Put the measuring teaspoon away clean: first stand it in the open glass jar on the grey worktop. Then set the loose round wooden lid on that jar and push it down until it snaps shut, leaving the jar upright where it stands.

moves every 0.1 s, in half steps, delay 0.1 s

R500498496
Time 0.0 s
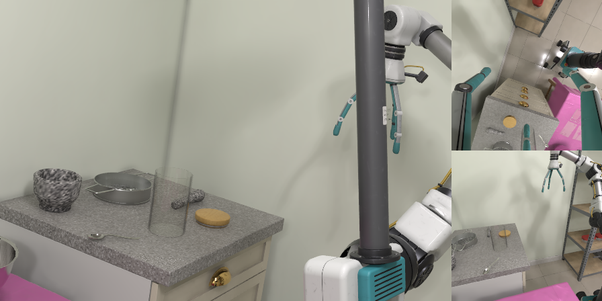C513 R608586706500600500435500424175t500404700i583548700m417548700e662556648

B500499503
B499496511
B498493523
B498489535
B497485546
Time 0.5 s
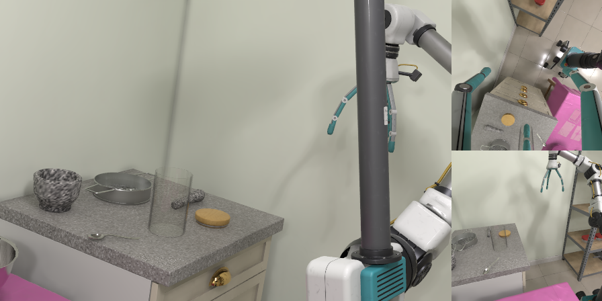C513 R603586707500600500438500421175t500404700i583548700m417548700e661556651

B497481556
B496479565
B496477571
B496476577
B497474581
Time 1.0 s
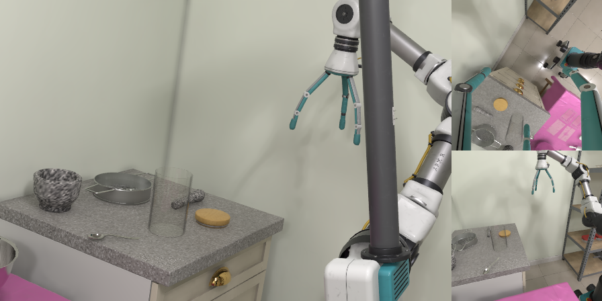C513 R577587713500600500457500410175t500404700i583548700m417548700e647556670

B496473583
B496473582
B496474581
B496475577
B496477572
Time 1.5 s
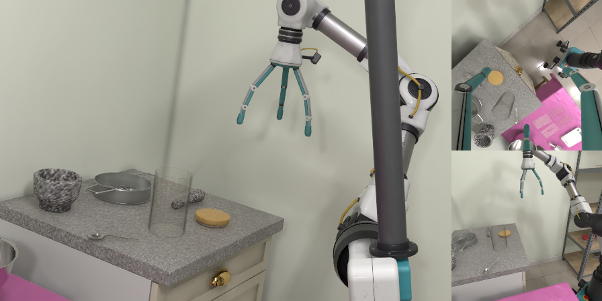C513 R539587711500600500488500401175t500404700i583548700m417548700e616556693

B497480565
B497482557
B497485547
B498489536
B499493524
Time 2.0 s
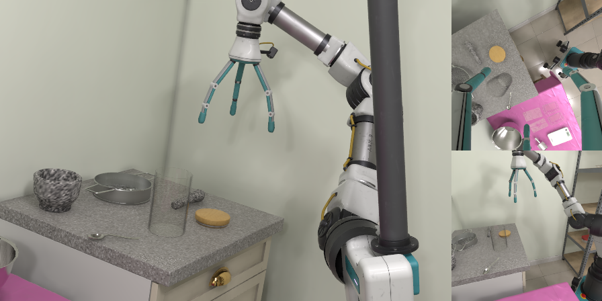C513 R518587703500600500506500400175t500404700i583548700m417548700e599556699

B499496512
hold
hold
hold
hold
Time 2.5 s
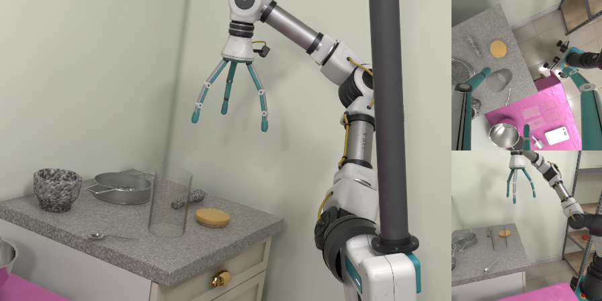C513 R515586702500600500509500400175t500404700i583548700m417548700e595556700

hold
R494502498500486500500t500501500i499500500m501500500
R484508495500468500500t500507500i494497500m506497500
R468516494500442502500t500512500i490494500m510494500
R457522491500420502500t500511500i490494500m510494500
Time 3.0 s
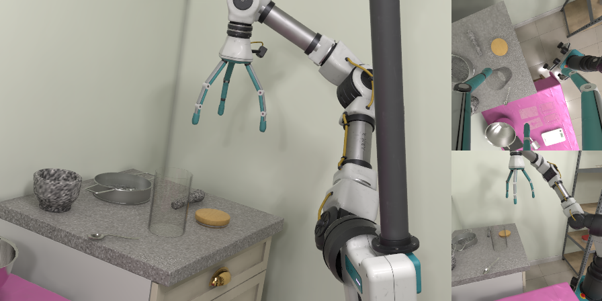C513 R513588701500600500522500402165t500411700i577545700m423545700e593557702

R443530490500402502500t500511500i491494500m509494500
R431538487500392502500t500511500i491495500m509494500
R421546488500386502500t500511500i491495500m509495500e430520519
R415552488498384502500t500511500i490495500m510495500e429516513
R413556488498384502500t500511500i490494500m510495500
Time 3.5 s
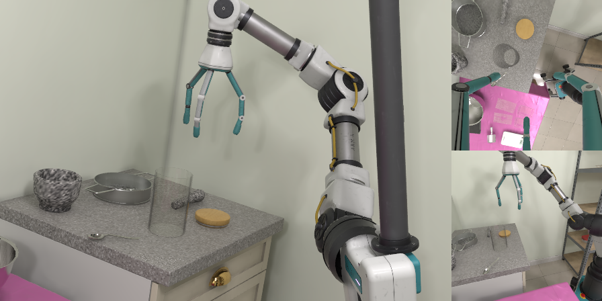C513 R501594700500600499574500433133t500428700i563537700m437536700e584560706

R411560487498384502500t500511500i490494500m510495500
R411564489498384502500t500511500i490494500m510494500
R413566490498382502500t500511500i490494500m510494500
R416570492498382502500t500511500i490494500m510494500
R420572494498382502500t500512500i490494500m510494500
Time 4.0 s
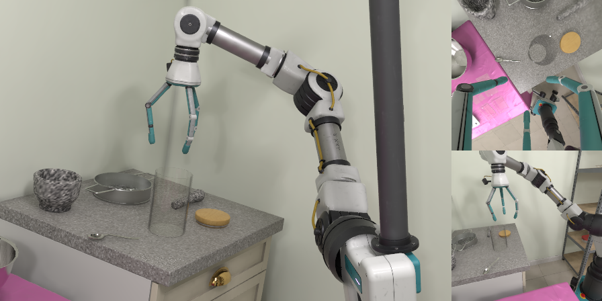C513 R484606698501600498600499503096t500446700i547527700m453527700e569564707

R426578495498384502500t500512500i490494500m510494500
R428582497498384502500t500512500i490494500m510494500
R434586499498384500500t500512500i489494500m510494500
R440590502498382500500t500512500i489494500m511494500
R447594506498382500500t500513500i489494500m511494500
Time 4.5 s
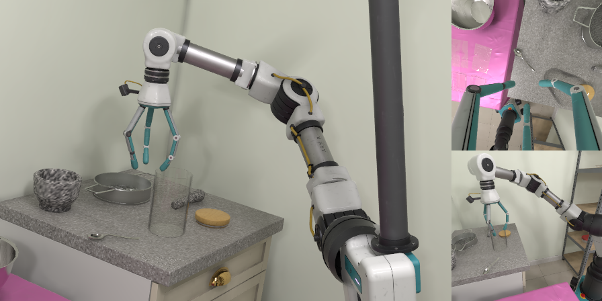C513 R469622698503600498569499572058t500466700i531518700m469518700e556570708

R457598509498382500500t500512500i489494500m511494500
R469602512500384500500t500506500i495497500m505497500
R479604514500384500500t500503500i495497500m505497500
R489600517500392500500t500506498i493496498m507496498
R499594518500404500500t500501500i498499500m502498500e492558529
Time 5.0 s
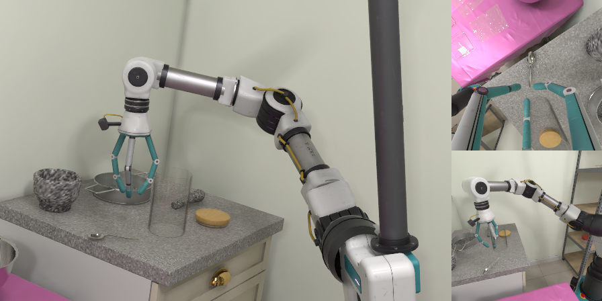C513 R462642700505600500500500600031t500479700i519511700m481511700e548578710

R507584517500428500500t500499500
R511572515500452500500
R513554513500474500500
R513538509
R510522505
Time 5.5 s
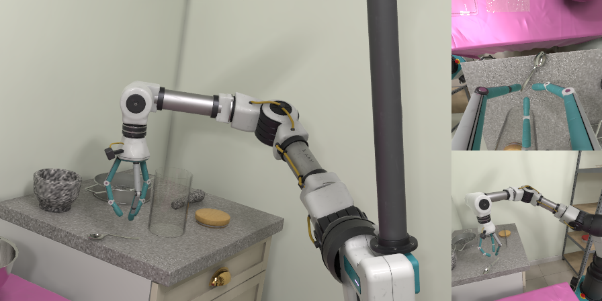C513 R462657704505600502460500592028t500480699i518510700m482510700e548587715

R506510502500498500500
hold
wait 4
R504496496
R504494494
hold
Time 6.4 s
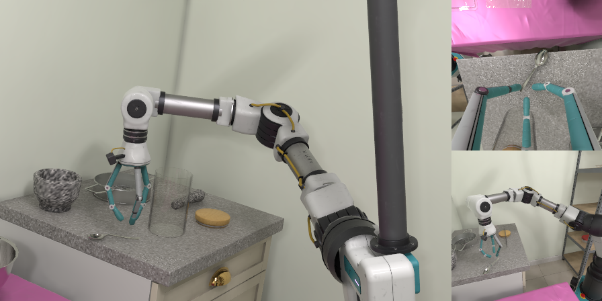C513 R463659705505600502459500591028t500480699i518510700m482510700e549588716

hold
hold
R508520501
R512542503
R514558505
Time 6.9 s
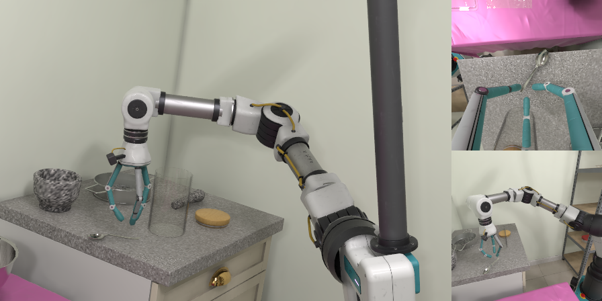C513 R464660704505600502459500591028t500480699i518510700m482510700e549588717

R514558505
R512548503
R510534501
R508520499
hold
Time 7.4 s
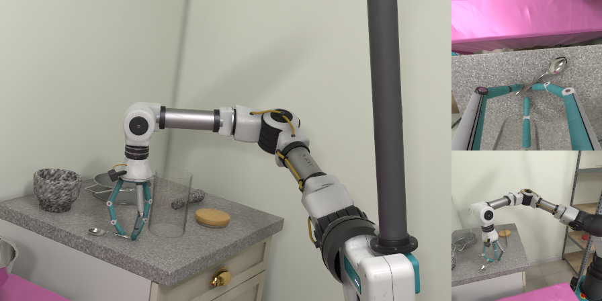C513 R465670705505600502459500591028t500479699i517510699m482510700e551593719

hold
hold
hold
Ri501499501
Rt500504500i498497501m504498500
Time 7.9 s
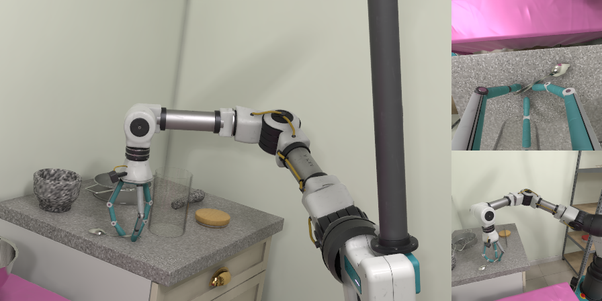C513 R465670705504600502459500591028t500479699i517511699m482510700e551593720

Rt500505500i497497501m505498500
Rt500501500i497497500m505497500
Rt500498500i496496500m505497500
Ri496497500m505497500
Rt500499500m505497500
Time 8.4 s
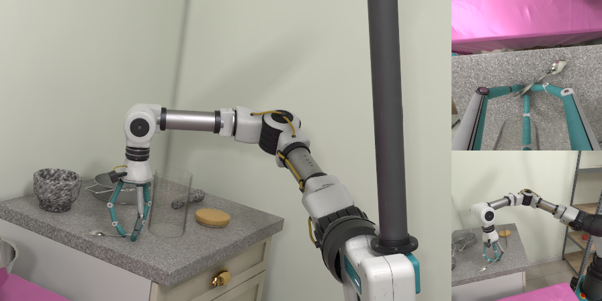C513 R465670705504600502459500591019t500481700i514508699m489506700e551593720

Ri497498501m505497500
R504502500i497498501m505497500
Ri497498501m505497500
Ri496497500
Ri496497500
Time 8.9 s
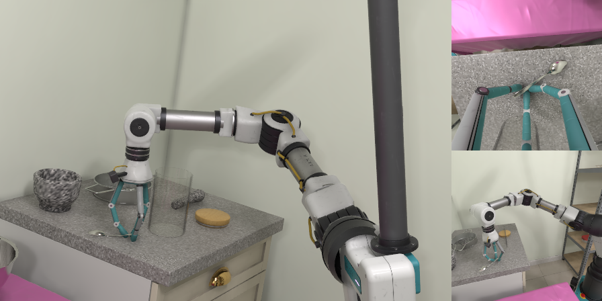C513 R465670705504600502459500591010t500481700i510506699m497502700e551593720

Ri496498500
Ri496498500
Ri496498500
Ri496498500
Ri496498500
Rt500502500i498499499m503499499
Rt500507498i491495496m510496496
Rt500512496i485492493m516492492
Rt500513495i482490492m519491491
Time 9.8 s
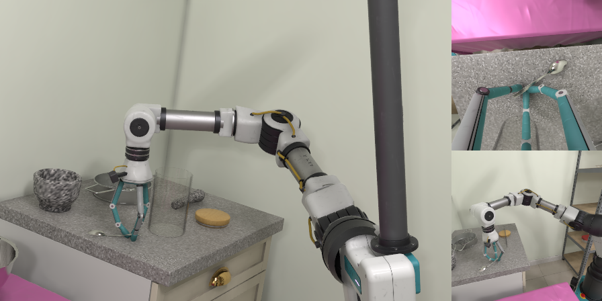C513 R465671705505600502459500591003t500485698i506503699m498499699e551593720

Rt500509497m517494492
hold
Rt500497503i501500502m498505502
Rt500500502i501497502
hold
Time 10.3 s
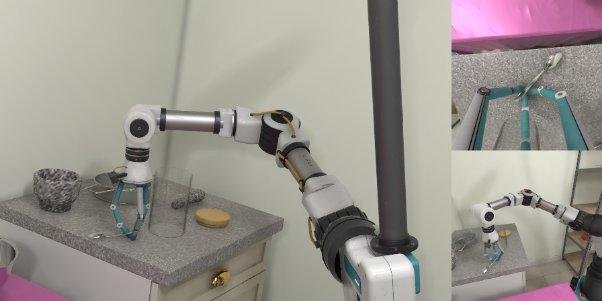C513 R466671705505600502459500591002t500487698i501504698m500495697e551593720

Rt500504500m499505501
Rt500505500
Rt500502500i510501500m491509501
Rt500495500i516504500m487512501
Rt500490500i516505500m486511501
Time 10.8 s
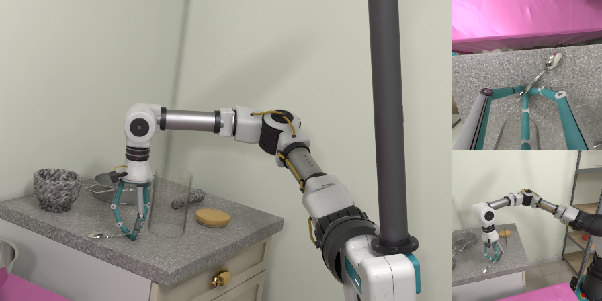C513 R466670705505600502459500591009t500488699i508505699m491505700e551593720

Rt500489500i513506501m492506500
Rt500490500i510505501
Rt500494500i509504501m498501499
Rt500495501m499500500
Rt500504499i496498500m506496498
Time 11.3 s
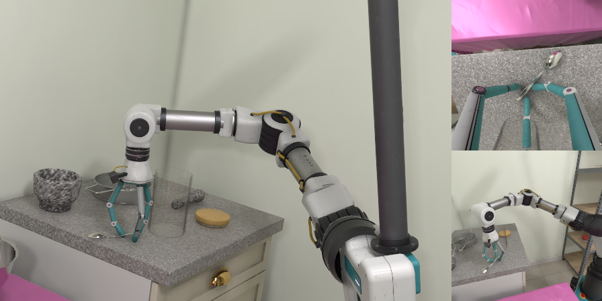C513 R466671705505600502459500591031t500476699i519510698m482510699e551593720

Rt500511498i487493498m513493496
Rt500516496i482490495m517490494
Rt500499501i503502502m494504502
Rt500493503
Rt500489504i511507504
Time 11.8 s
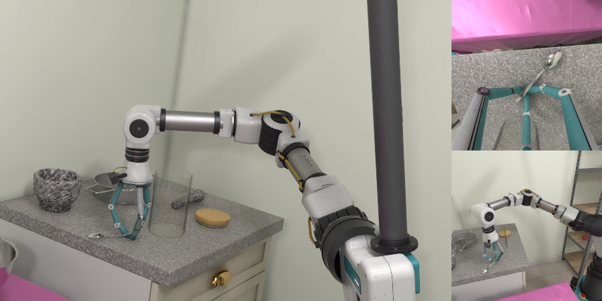C513 R466671705505600502459500591018t500483698i512506698m486508699e551593720

Rt500493503i508505503
R502498498t500494502i507504502
R502494498i507504502
R502490498
R502488496502506500500i504503501
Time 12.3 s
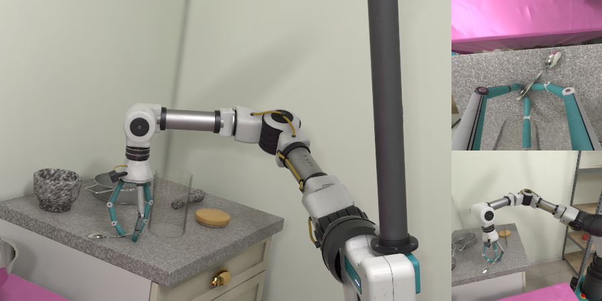C513 R466670705505600502459500591030t500477701i518510700m483510699e551593720

R504488496502514500500t500501499
R506490494500524500500t500503499i499500500
R508494495500530500500t500503499i497498499
R508496495500532500500t500502499
R508496495500528500500i498498499
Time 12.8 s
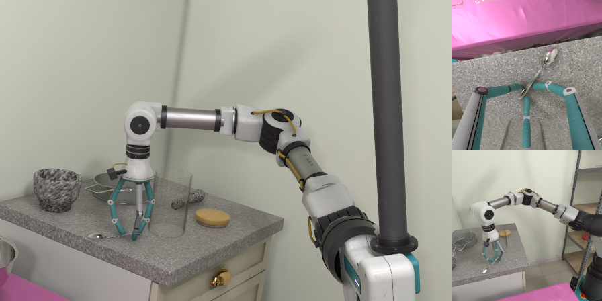C513 R466669705505600502470500595030t500478700i519511700m483510699e551592719

Rt500501500i499499500
hold
R502498498
hold
R502498498
hold
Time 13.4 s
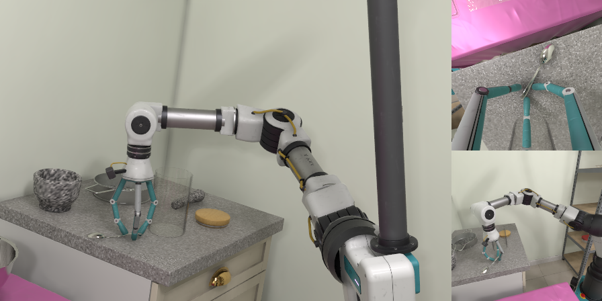C513 R467669705505600501480500598028t500480700i518510700m483510699e552592719

Rt500505500i495498500m504497500
hold
Rt500505500i495497500m504497500
Rt500505500i496497500m504498500
Rt500505500i496497500m504498500
Rt500505500i495497500m504498500
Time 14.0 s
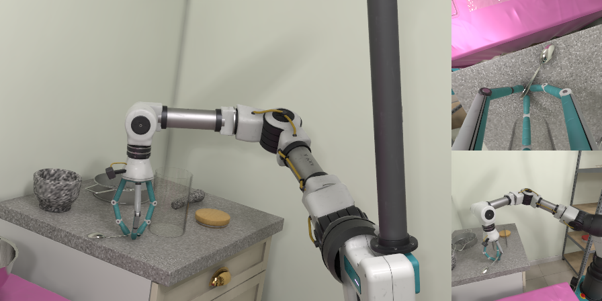C513 R467669705505600501480500598014t500487700i512507700m488507700e552592719

Rt500501500i499500500m505497500
hold
Rm504497500
Rm505497500
Rt500503499i497498499m503498499
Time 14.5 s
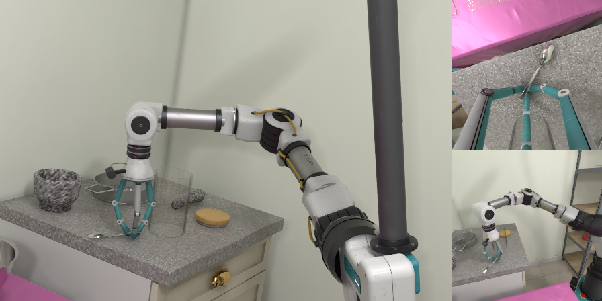C513 R467669705505600501480500598008t500488700i510506700m494504700e552592719

Rt500509497i490494496m508495496
Rt500514495i484490493m513492493
Rt500514495i484490493m515491493
hold
Rt500501501i499500501m500500501
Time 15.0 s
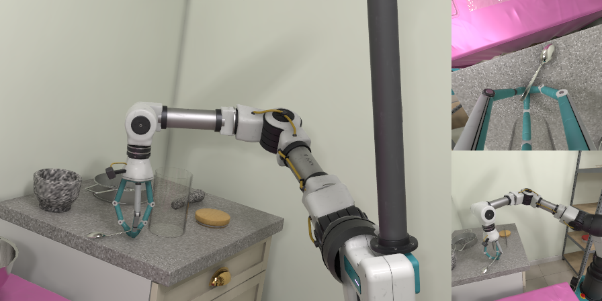C513 R467669705505600501480500598000t500494698i506503698m497501698e552592719

Rt500502501i498500501
hold
Rt500504500i496498500
Rt500505498i494497498m507496497
Rt500510496i488493495m514492494
Rt500509496m512492494
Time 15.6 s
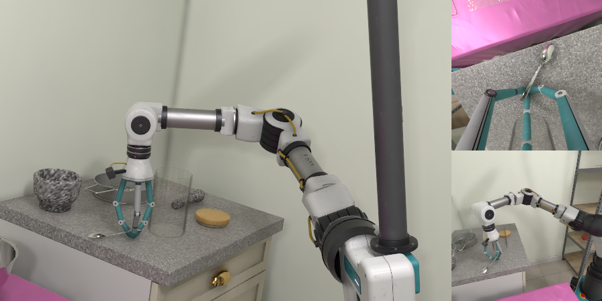C513 R467669705505600501480500598000t500494700i506504700m496503700e552592719

R502496498502500498500t500500498i497498497m503498497
R500496498502498494500t500490500i507504499m491504499
R500494500503496490500t500486500i511507500m487507500
R498492500503496488500t500489501
R498490502503496490500
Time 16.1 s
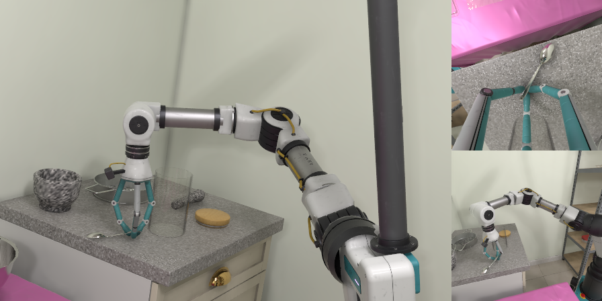C513 R467669705508600502479500598019t500483699i513508699m487508699e549590717

R498488502503498492500
hold
hold
hold
hold
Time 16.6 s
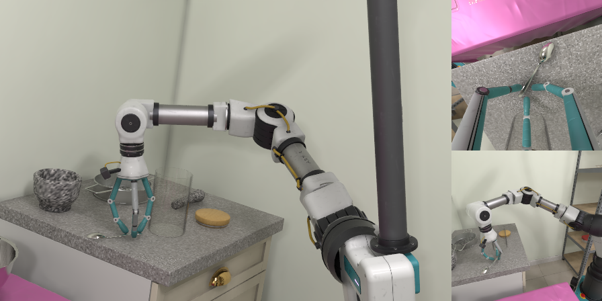C513 R466668705513599504478499597025t500481699i516510699m483510699e546589715

Rt500505500i496497500m504497500
hold
Rt500505500i496497500m504498500
Rt500505500i496498500m504498500
Rt500505500i496498500m504498500
Rt500505500i496498500m504498500
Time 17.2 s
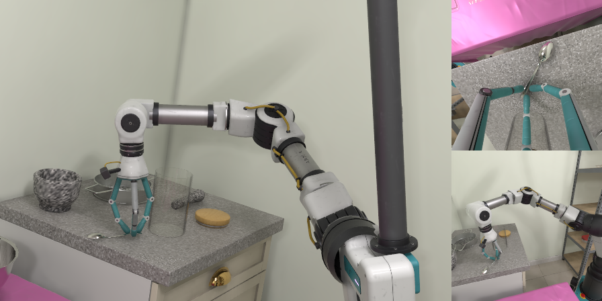C513 R466668705513599504478499597012t500489699i511506699m489506700e546589715

Rt500505500i496498500m504497500
Rt500505500i496498500m504498500
Rt500505500i496498500m504498500
Ri496497500m505498500
Rt500504498i496497498m504497498
